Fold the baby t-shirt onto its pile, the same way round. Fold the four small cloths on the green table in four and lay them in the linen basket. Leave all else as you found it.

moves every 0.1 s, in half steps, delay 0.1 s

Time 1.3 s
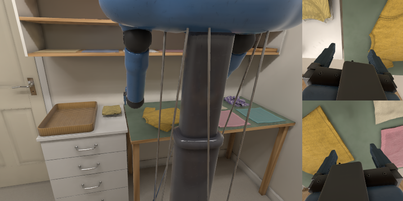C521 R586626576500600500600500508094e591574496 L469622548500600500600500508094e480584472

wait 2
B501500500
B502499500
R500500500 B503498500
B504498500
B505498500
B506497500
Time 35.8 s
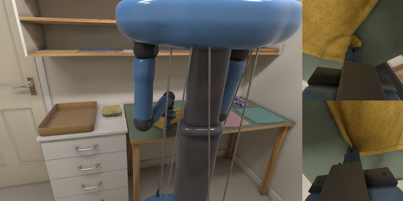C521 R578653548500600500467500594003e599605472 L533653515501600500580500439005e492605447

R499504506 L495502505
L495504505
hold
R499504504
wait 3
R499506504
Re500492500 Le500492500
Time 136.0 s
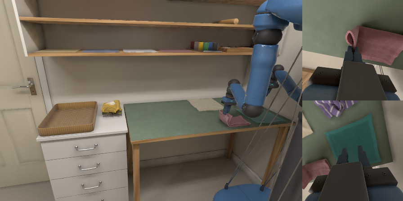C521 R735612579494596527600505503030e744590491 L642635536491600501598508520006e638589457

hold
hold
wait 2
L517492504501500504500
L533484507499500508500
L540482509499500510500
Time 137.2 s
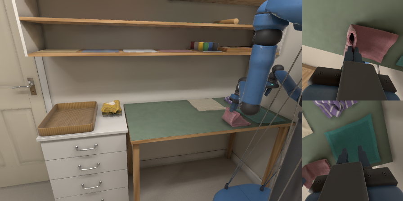C521 R735612579494596527600505503030e744590491 L656631539480598501596520520006e639590465

L542502510499500508500
L540504509499500508500
L540508509499500508500
L537512507499500508500
L535516507501500508500
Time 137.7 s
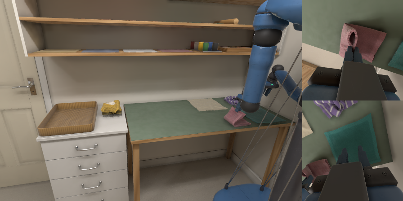C521 R735612579494596527600505503030e744590491 L668633541470596500594529520006e644589474

L533518507501500508500
L529518508499500508500
L527520506499500508500
L525522505499500506500
L523524505499500506500
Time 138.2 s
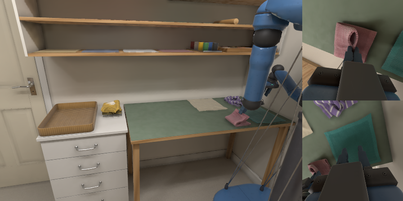C521 R735612579494596527600505503030e744590491 L676638543463593500591536520006e649588479

L519524503499500508500
L517524504501500506500
L514524502501500506500
L512524502501500506500
L510522503499502506500
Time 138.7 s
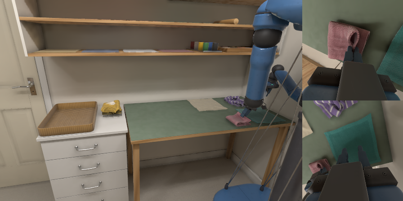C521 R735612579494596527600505503030e744590491 L681645544457590500588542520006e654587483

L508520501499500506500
hold
L500504500
hold
L500500498
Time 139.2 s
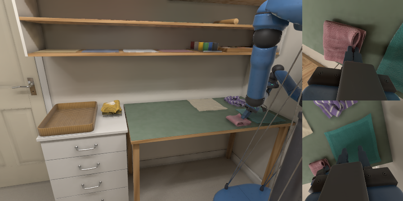C521 R735612579494596527600505503030e744590491 L682649544454589499587545520006e657586486

hold
hold
R503502504500506500500 L504500499
R505504507498512500500 L508500501500500500507
R506506511496516501500 L506496501
R508508515496522501500 L502494500500500500516
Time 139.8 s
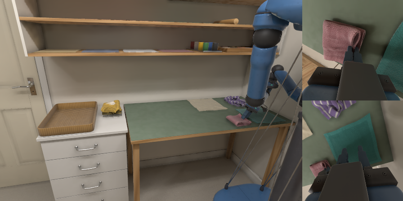C521 R736613580496596526600505497030e744590493 L683649544454589499587545520008e657585486

R510510515494524503500 L500494500
R510510515494524503500 L500494500
R508510515494524503500
R508510513496524501500
R510508515496526501500 L504500501501500496500
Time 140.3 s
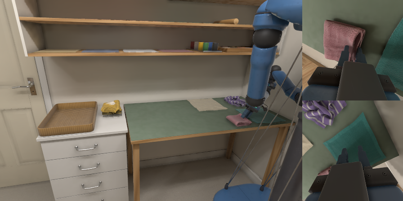C521 R738615584499598522596507474030e744589498 L683647544454589499587545520022e657586486

R510508515494526503500 L510500503503500492500
R510510515494524503500 L514498502503502490500
R510510515496524501500 L516498502502502488500
R510510515496524501500 L517494504502500486500
R508508515494524503500 L519490503503500481500
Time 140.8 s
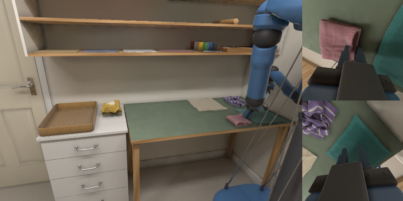C521 R741618588502598517588506453030e744588503 L686647545461592501590538520022e656586485

R508508515494524503500 L523480505505502477500
R508510515496524503500 L523470505505502475500
R510510515496524501500 L521468505505500475500
R510508513494522501500 L519472503505500477500
R505504509496514501500 L510484501504500485500
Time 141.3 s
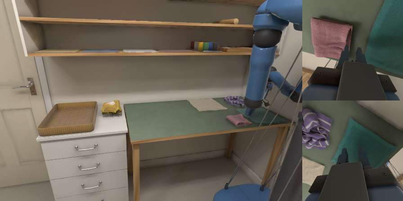C521 R744621593504599511573505432030e744587511 L693640546484599505597515520022e651588481

L502494500
hold
hold
R505504505498510502500 L501498508500508500500
R508508513496522503500 L500496516498516498500
